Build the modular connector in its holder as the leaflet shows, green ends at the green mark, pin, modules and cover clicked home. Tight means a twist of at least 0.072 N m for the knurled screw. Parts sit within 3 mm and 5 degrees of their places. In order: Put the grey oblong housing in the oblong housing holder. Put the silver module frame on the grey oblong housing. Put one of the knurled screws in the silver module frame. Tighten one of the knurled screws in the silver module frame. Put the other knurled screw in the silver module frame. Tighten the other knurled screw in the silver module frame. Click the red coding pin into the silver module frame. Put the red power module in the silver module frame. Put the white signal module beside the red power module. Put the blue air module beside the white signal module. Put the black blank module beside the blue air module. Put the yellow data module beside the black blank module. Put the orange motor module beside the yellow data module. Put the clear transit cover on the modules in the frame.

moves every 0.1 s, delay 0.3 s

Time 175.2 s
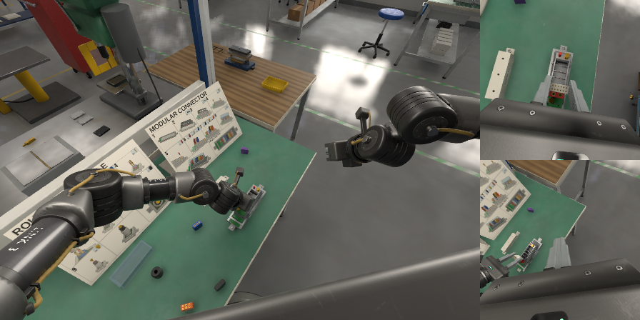C552 R567622360489579561598500518000e635559313 L505680352532583546582500443033e423599308 E489552

L499501499
L499504500
L499508500
L500510500
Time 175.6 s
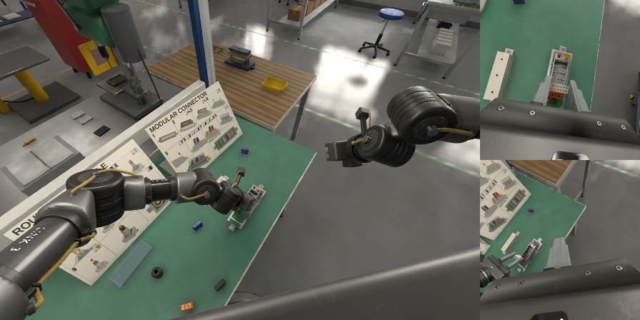C552 R567622360489579561598500518000e635559313 L506680352532583546582500443033e424599308 E489552

L500512500500499500500
L500511500
L499508499
L500506499
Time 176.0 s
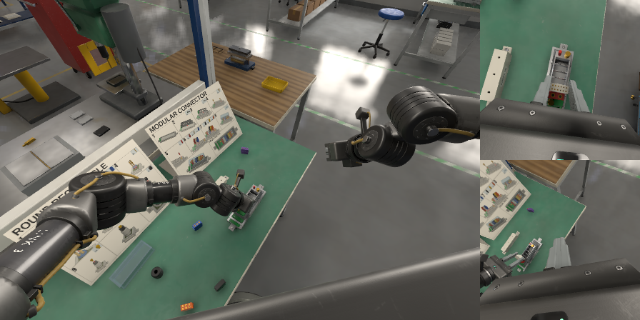C552 R567622360489579561598500518000e635559313 L506684352532583546583500444033e425601307 E489552

L500504500
L500504500
L499503500
L500503500
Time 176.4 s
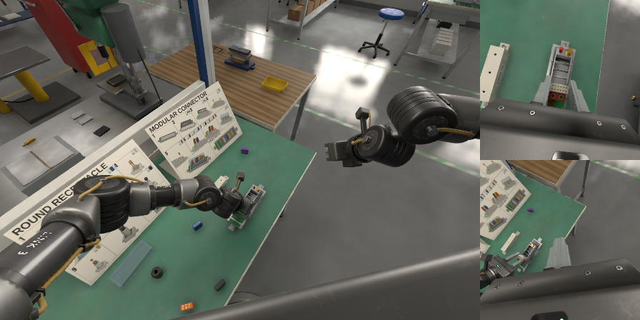C552 R567622360489579561598500518000e635559313 L506687352531583546583500444033e425602306 E489552

hold
L500502500
hold
hold
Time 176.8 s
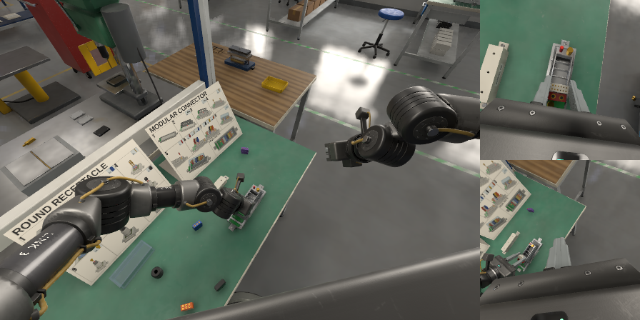C552 R567622360489579561598500518000e635559313 L505688352531583547583500444033e426603306 E489552

L500506500
L500510500
L500512500
L499513500
L499516500
L500518500
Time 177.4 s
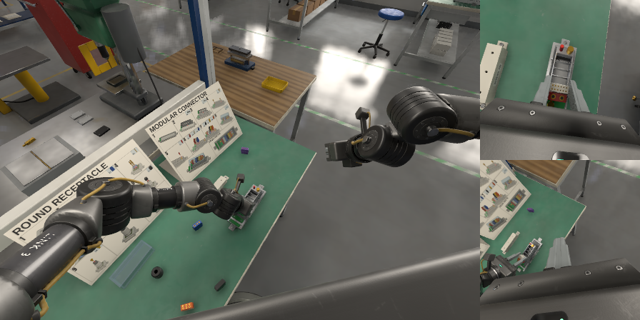C552 R567622360489579561598500518000e635559313 L506690353532583547583500444033e427604306 E489552

L499516500
L499515500
L499509500
L499503500
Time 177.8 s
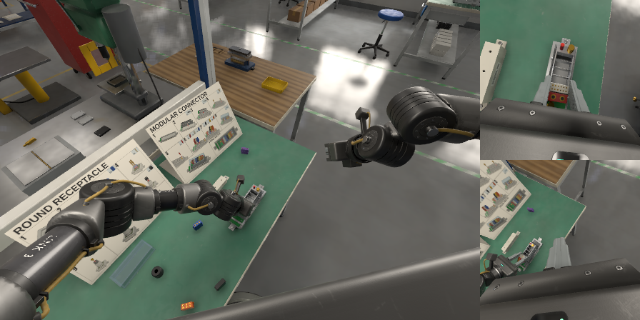C552 R567622360489578561598500518000e635560314 L506691354532582548583500444033e428605306 E489552

L499502500
hold
hold
hold
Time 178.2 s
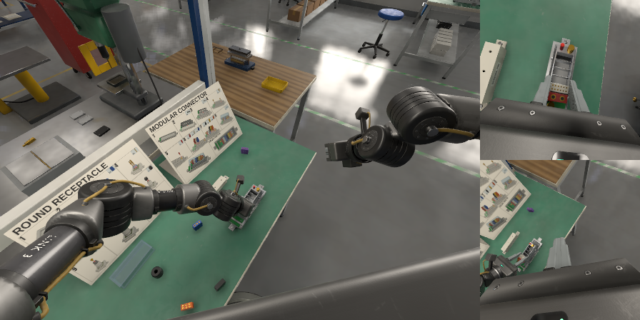C552 R567622360489579561598500518000e635560313 L505691352532582547583500444033e426604305 E489552

L500501500499500500517
hold
L500501500
L500500499
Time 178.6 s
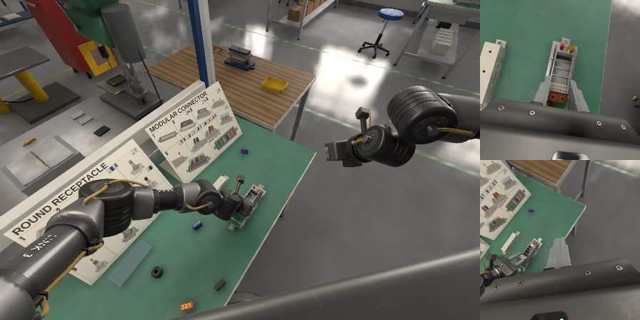C552 R567622360489579561598500518000e635559313 L505691353532582547583500444033e427604306 E489552

L500499499
L500496499
L499491500
L499485500
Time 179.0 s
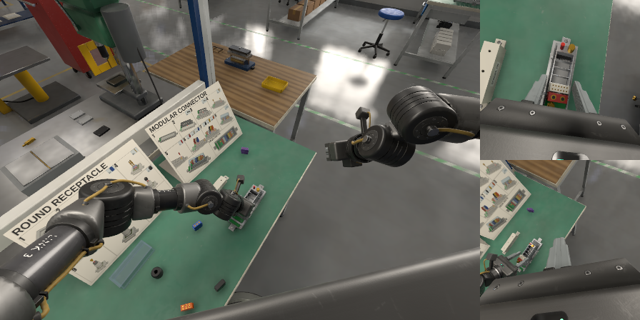C552 R567622360489579561598500518000e635559313 L506691352532583546583500444050e427604305 E489552

L498480500
L491478498
L480477496
L468476493
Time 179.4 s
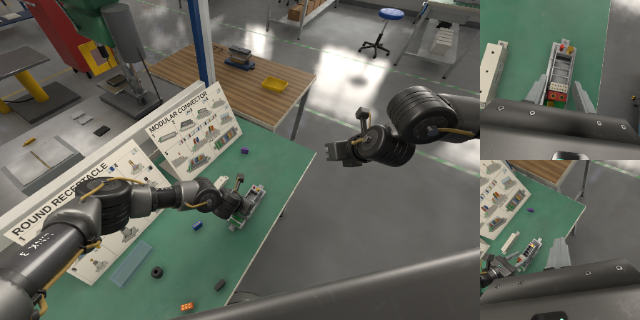C552 R567622360489579561598500518000e635559313 L505688352532583546583500444050e425603306 E489552

L459476490501500500500
L454476489
L453475489501500499500
L452475489
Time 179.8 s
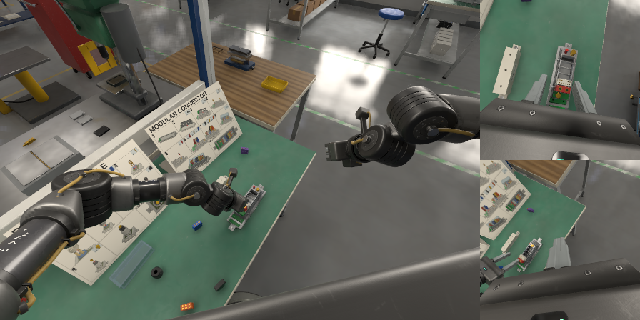C552 R567622360489579561598500518000e635559313 L497678350532583546583500444050e415598308 E489552

L452475488
L452475488500501500500e453475483
L452475488e453474479
L452476489501500499500e455476474
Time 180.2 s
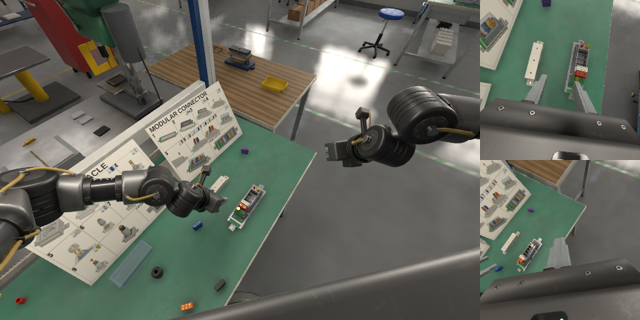C552 R567622360489579561598500518000e635559313 L478667346532582548583500444050e394591303 E489552

L451475489
L452475488
L452474489
L453476488501500500500
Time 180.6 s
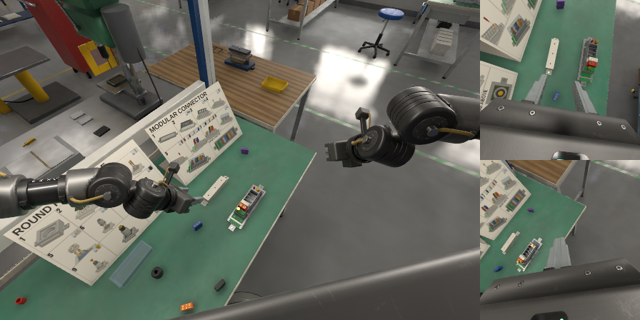C552 R567623360489579561598500518000e635560313 L457656341533581548583500444050e374580294 E489552

L452476488501500499500
L452475489
L451474489e474473456
L452475488501500500500
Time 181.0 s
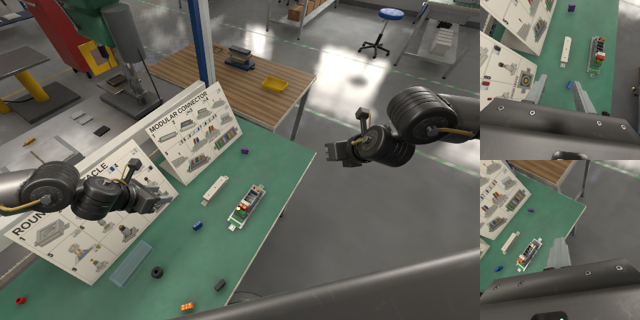C552 R567622360489579561598500518000e635560313 L437646335533581549583500444050e357570279 E489552

L453475488
L455476489
L458478490500500499500
L462481492
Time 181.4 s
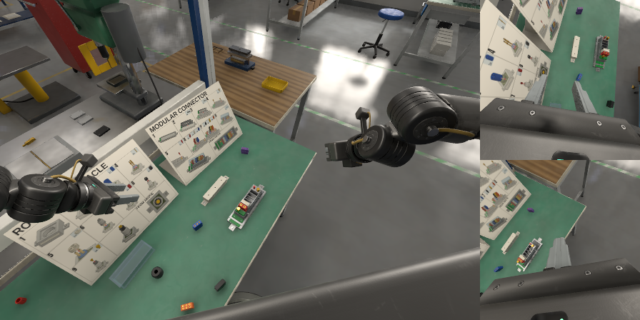C552 R567622360489579561598500518000e635559313 L414633330534580550583500444050e343558254 E489552

L468484493501500500500
L481490496
L494497499500500500500
hold
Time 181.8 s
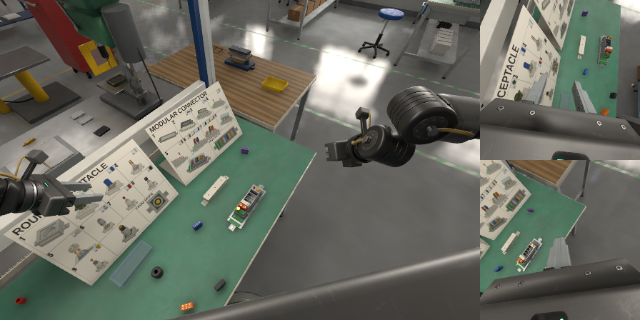C552 R567622360489579561598500518000e635559313 L398625326535579551583499444050e340554241 E489552

hold
hold
hold
B497500503
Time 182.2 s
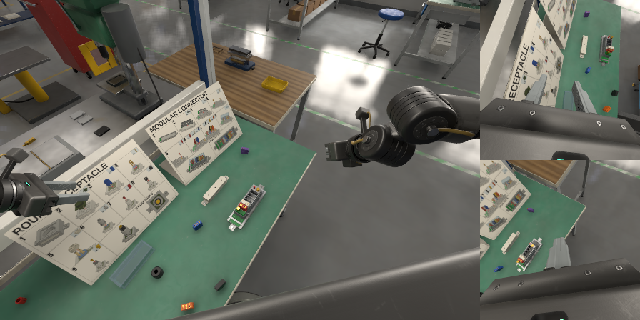C552 R567622360489579561598500518000e635559313 L393623325535579551583500444050e340553237 E489552

B490500513
L500499499 B479499529
R499498497 L499498496 B469499544
B460498554
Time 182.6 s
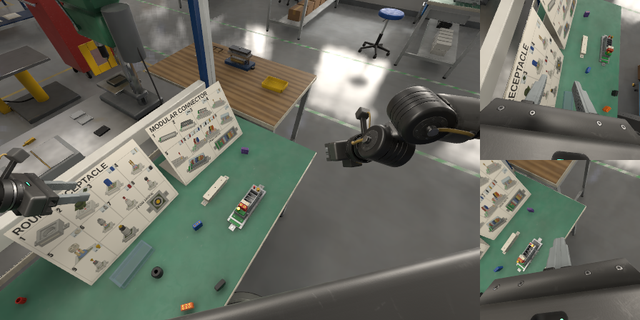C552 R567622360489579561598500518000e635559313 L394623325535579551583500444050e340553237 E489552

R498497495 L498498493 B453497563
B448497569
B447497570
B449497569
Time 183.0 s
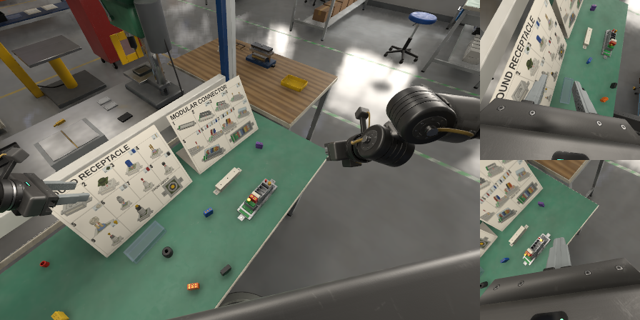C552 R567622360489579561598500518000e633559314 L393623325535579551583500444050e340553229 E489552

B452497566
B457497557
B465498545
R501501502 L501501503 B474499533
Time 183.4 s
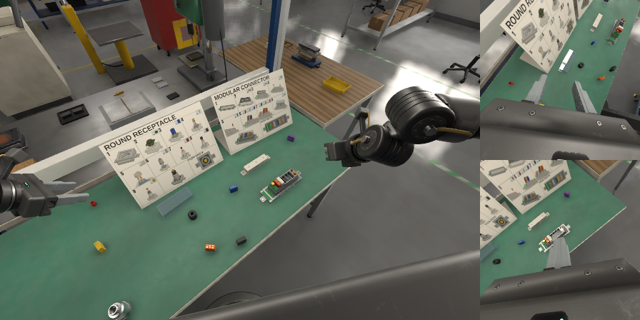C552 R566622360489579561598500518000e635560314 L393623325535579551583500444050e340553237 E489552

B485499518
L503501505
R502503504 L502501506
hold
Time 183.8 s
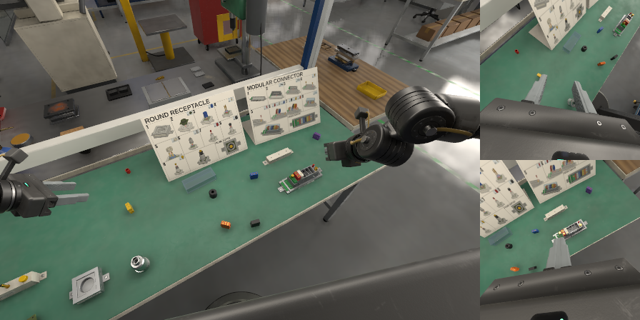C552 R567622361489578561598500518000e635560315 L393623325535578551583500444050e340553238 E489552

hold
hold
R500498497
hold
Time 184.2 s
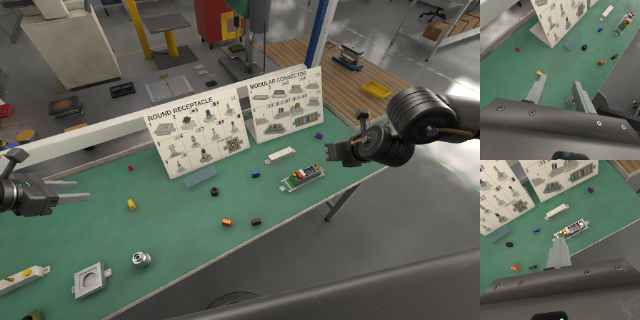C552 R567623360489579561598500518000e635559312 L393623325535579551583500444050e340553236 E489552

hold
hold
hold
R491510505500500500540 B500500500
